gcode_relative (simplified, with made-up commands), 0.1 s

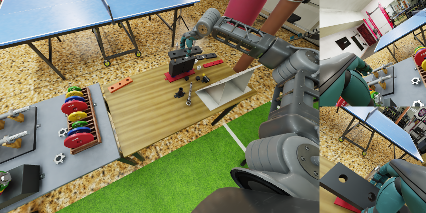R 546 -601 316, 0 0 -100, 89 -45 -1, 49, tips 16 15 125, 24 79 125, 7 79 125, -10 43 56. L 498 342 366, 39 -1 -92, -92 0 -39, 96, tips 15 12 123, 21 -106 124, 4 -106 125, -13 -107 122. Base. Head -45 60. Camera 207 -47 760, 35 -35 -87, -71 -71 0

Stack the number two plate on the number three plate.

T1 G91 G1 X10.2 Y-15.8 Z12.3 A0.1 B-0.2 C1.4 S34.6
